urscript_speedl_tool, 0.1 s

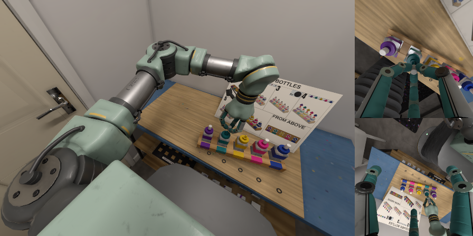R 327 121 2, 0 100 0, -84 0 54, 142, tips 0 -82 147, 71 41 147, -71 41 147. L 220 393 310, -1 100 0, 78 1 63, 9, tips 0 13 146, 11 -6 146, -10 -6 146. Base. Head 32 47. Camera 559, 0 73 68, 100 0 0

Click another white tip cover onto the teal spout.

speedl(in_tool([0.000, 0.000, 0.000, 0.00, 0.00, 0.00]), a=5) # right
rq_move(0) # right
set_thumb([0.000, 0.000, 0.000]) # right
set_index([0.000, 0.000, 0.000]) # right
set_middle([0.000, 0.000, 0.000]) # right
speedl(in_tool([0.000, 0.000, 0.000, 0.00, 0.00, 0.00]), a=5) # left
rq_move(255) # left
set_thumb([0.000, 0.000, 0.000]) # left
set_index([0.000, 0.000, 0.000]) # left
set_middle([0.000, 0.000, 0.000]) # left
set_base([0.000, 0.000, 0.00])
set_head([0.00, 0.00])
